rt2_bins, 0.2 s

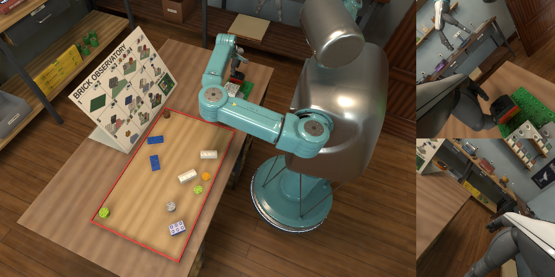R 419 -420 204, 0 0 -100, 98 -20 0, 96, tips 15 -12 123, 21 106 124, 4 106 125. L 471 -141 88, -1 1 -100, 2 100 1, 22, tips 16 -20 124, 16 -72 126, 7 -43 69. Base. Camera 229 743 888, 21 -51 -83, -92 -40 1

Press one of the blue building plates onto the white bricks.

0 128 128 128 128 128 128 0 128 128 128 128 128 128 128 128 128 128 128 132 128 128 128 194 128 128 128 128 128 128 127 128 130 128 128 128
